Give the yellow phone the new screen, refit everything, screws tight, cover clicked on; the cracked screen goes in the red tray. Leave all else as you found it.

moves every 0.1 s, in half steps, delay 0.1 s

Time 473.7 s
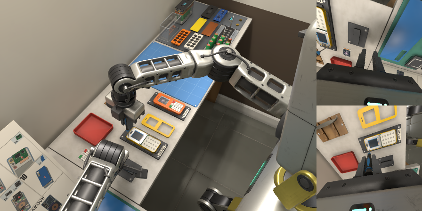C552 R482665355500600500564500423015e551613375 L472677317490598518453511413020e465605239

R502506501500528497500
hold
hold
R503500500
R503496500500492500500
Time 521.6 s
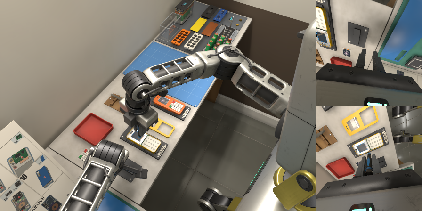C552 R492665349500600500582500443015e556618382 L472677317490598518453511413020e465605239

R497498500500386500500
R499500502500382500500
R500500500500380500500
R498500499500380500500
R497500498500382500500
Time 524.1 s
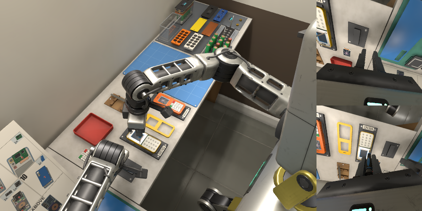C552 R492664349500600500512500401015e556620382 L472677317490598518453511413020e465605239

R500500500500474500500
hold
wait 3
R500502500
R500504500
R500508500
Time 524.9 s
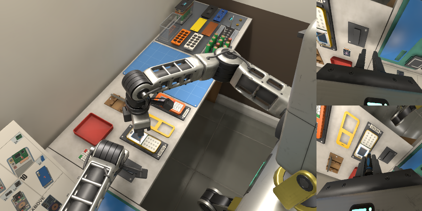C552 R492665349500600500523500403015e556621382 L472677317490598518453511413020e465605239

R499508502500506500500
R500506500500548500500
R500506500500592500500
R498506499500614500500
R498506499500620500500
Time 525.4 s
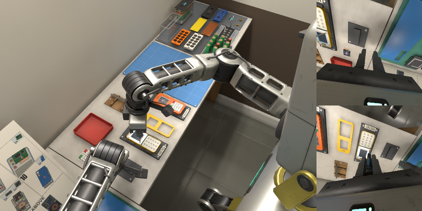C552 R492665349500600500480500402015e556621382 L472677317490598518453511413020e465605239

R498506499500620500500
R498506499500620500500
R497506500500620500500
R496506499500620500500
R496506499500620500500
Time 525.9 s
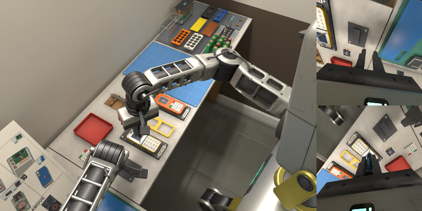C552 R492665348500600500404500473015e555620381 L472677317490598518453511413020e465605239

R497506500500620500500
R497506500499620502500
R496506502499620502500
R498506503500620500500
R498506503500620500500
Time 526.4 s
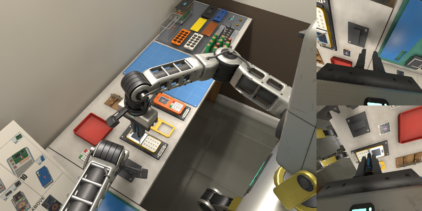C552 R491665349500600499432501573015e555620381 L472677317490598518453511413020e465605239

R499506502502620501500
R500506503502622501500
R500506503500622500500
R499506504500620500500
R500506503501620498500
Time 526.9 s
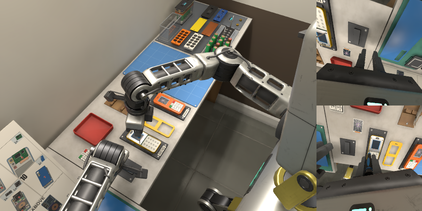C552 R491665349499600500534501594015e555619381 L472677317490598518453511413020e465605239

R502506504501620498500e503506502
R503506502500620500500
R503506502500620500500
R503506502501620498500
R503506502501620498500
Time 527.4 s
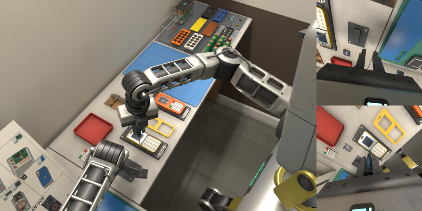C552 R492665349499600500600501503015e556620382 L472677317490598518453511413020e465605239

R504506501501620498500
R503506500501612498500
R503506500500572497500
R502506501498528499500
R502506501500506500500
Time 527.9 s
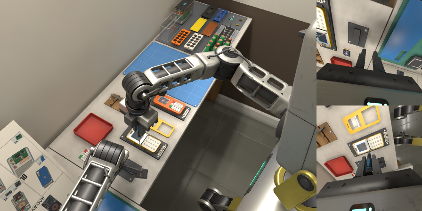C552 R492665349500600500575500434015e556619382 L472677317490598518453511413020e465605239

hold
hold
R500500500
R500496500501492498500
R500494500501452498500
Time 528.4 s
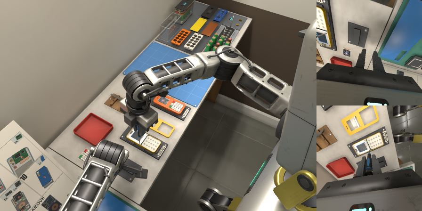C552 R492665349500600500575500434015e556619382 L472677317490598518453511413020e465605239

R499496502500408500500
R499498502500386500500
R497500500500382500500
R497500500500382500500
R497500500500382500500
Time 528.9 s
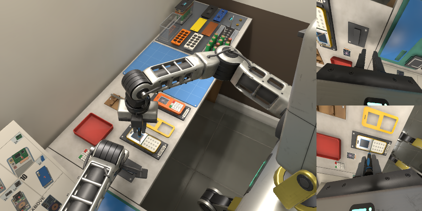C552 R492664349500600500599500516015e556619381 L472677317490598518453511413020e465605239

R498500499500382500500
R498500499500380500500
R498500499500380500500
R500500497500382500500
R500502497500382500500
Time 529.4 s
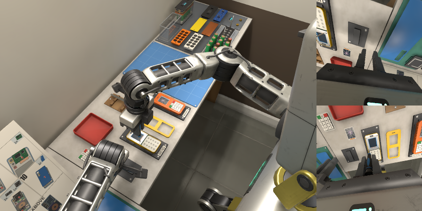C552 R491664349500600500531500595015e555619381 L472677317490598518453511413020e465605239

R500500497500380500500
R500500497500380500500
R500500497500380500500
R502500497500382500500
R501500498500382500500
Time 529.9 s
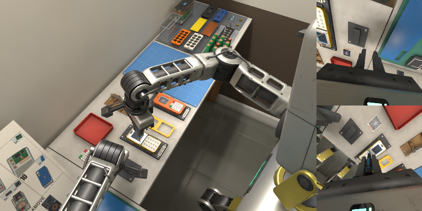C552 R491665348500600500430500571015e555620381 L472677317490598518453511413020e465605239

R503500500500380500500
R503500500500380500500
R503500500500382500500
R502500501500382500500
R502500501500382500500
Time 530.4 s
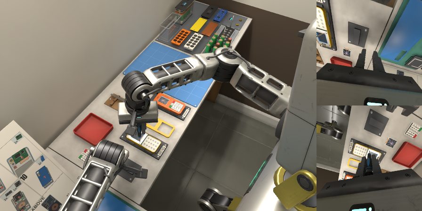C552 R492665348500600500404500471015e555620381 L472677317490598518453511413020e465605239

R502500501500380500500
R502500501501380498500
R502500501501382498500
R500500503500382500500
R500498503500388500500
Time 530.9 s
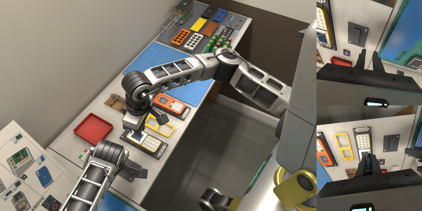C552 R492665349501600500482500402015e555620381 L472677317490598518453511413020e465605239

R502500501500428500500
R500500500
hold
R500500500500500500500
hold
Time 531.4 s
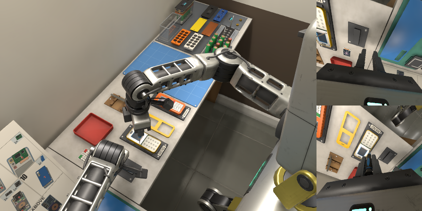C552 R492665349500600500525500403015e556620381 L472677317490598518453511413020e465605239

R502502501
R500504503
R499508502
R500508500500508500500
R500506497500548500500
R500506497500592500500
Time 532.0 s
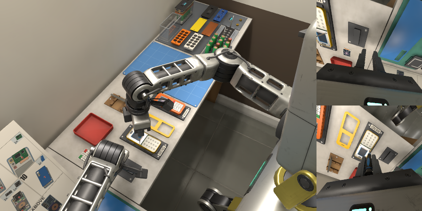C552 R493665349500600500511500401015e556621382 L472677317490598518453511413020e465605239

R500506497500614500500
R498506496500620500500
R497506498500622500500
R497506498499620502500
R497506500499620502500
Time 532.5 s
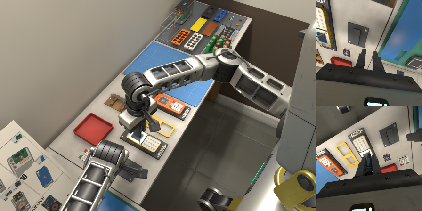C552 R492665348500600500418500443015e555620381 L472677317490598518453511413020e465605239

R497506500499620502500
R497506500500622500500
R496506502500622500500
R498506503500620500500
R498506503500620500500e502510501
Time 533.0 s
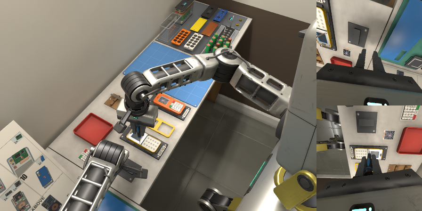C552 R491665348500600500412500547015e555620381 L472677317490598518453511413020e465605239

R500506503500620500500
R500506503500620500500
R502508501500620500500
R502508501501620498500
R502508501500620497500
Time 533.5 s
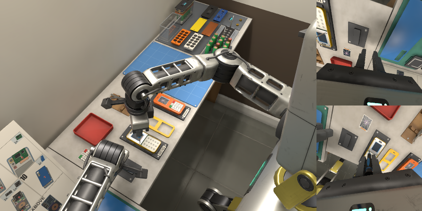C552 R491665349499600500512500599015e555621381 L472677317490598518453511413020e465605239

R502508501498622499500
R503508500500622500500
R503508500500620500500
R501508498498620499500
R500508500498620499500
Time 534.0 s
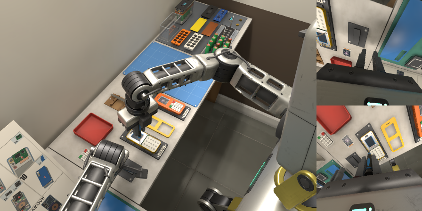C552 R492665349500600500589500545015e556621381 L472677317490598518453511413020e465605239

R500508500500620500500
R500508500500620500500
R500508500500620500500
R500508500500614500500
R500508500500572500500
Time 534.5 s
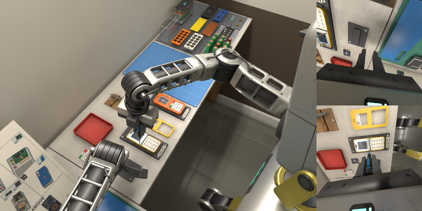C552 R492665349501600500582500443015e555620381 L472677317490598518453511413020e465605239

R500508500500528500500
hold
hold
R499500502
R499494502500492500500
R498494499502452501500
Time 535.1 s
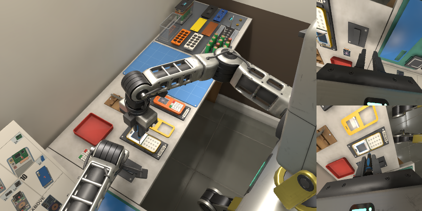C552 R492665349501600500575500434015e555620381 L472677317490598518453511413020e465605239

R500496497500408500500
R500500500500386500500
R499500502500382500500
R499500502500382500500
R500500500500382500500
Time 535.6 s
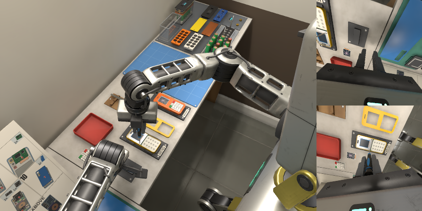C552 R492664349500600500599500515015e555620381 L472677317490598518453511413020e465605239

R500500500500380500500
R500500500500380500500
R498500499500382500500
R498500499500382500500
R500500500500380500500
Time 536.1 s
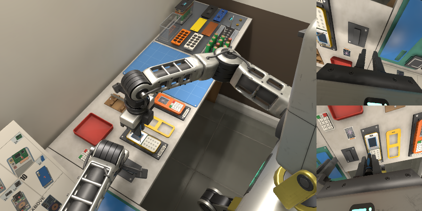C552 R492664349500600500532500595015e555620381 L472677317490598518453511413020e465605239

R500500500500380500500
R500500500500382500500
R498500499500382500500
R501500498500380500500
R501500498500380500500
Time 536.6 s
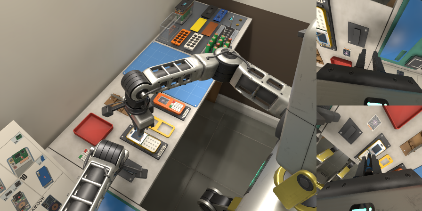C552 R492664349500600500423500564015e555620381 L472677317490598518453511413020e465605239

R500500500498382499500
R500500500498382499500
R501500498500380500500
R503500500500380500500
R502500501500382500500
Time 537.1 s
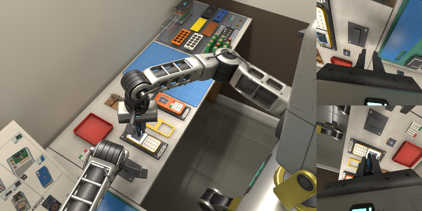C552 R492664349500600500408500460015e555621381 L472677317490598518453511413020e465605239

R502502501500382500500
R500500500500380500500
R500500500500380500500
R500500500500382500500
R502500501500390500500
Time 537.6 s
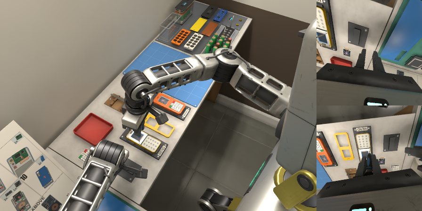C552 R492665349500600500482500402015e555621381 L472677317490598518453511413020e465605239

R502500501500430500500
R500500500500472500500
hold
hold
R500502500
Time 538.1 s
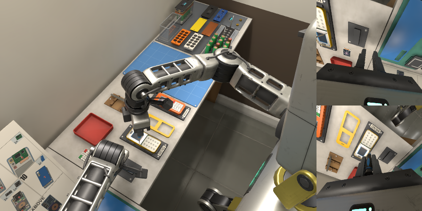C552 R492665349501600500524500403015e555621381 L472677317490598518453511413020e465605239

R502506501
R502508501
R500508500500508500500
R498506499500548500500
R500506497500592500500
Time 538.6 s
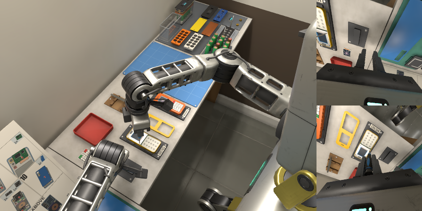C552 R492665349501600500511500401015e555621381 L472677317490598518453511413020e465605239

R500506497500616500500
R498506499500620500500
R497506498500620500500
R496506499500620500500
R496506499500622500500
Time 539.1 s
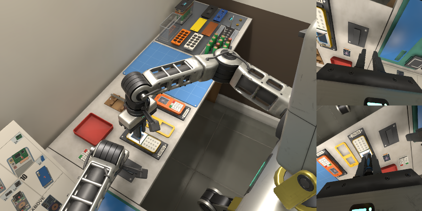C552 R492665348501600500418500443015e555621381 L472677317490598518453511413020e465605239

R497506500500622500500
R497506500502620501500e500510500
R496506502502620501500
R496506502500620500500
R498506503500620500500
